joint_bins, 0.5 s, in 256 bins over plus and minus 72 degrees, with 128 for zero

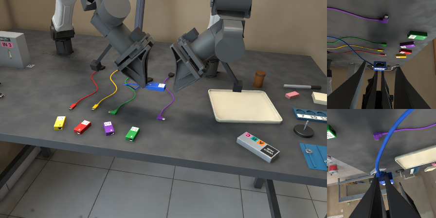R joints 47 42 58 44 61 -32, 393 149 107, -1 71 -71, -100 1 3, 10. L joints -7 13 96 77 44 -105, 389 248 117, 2 -73 -69, 99 -5 9, 44. Camera 983 344 445, -81 -18 -56, -25 97 4

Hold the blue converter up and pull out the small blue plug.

128 128 128 128 128 128 0 137 130 129 121 127 147 150
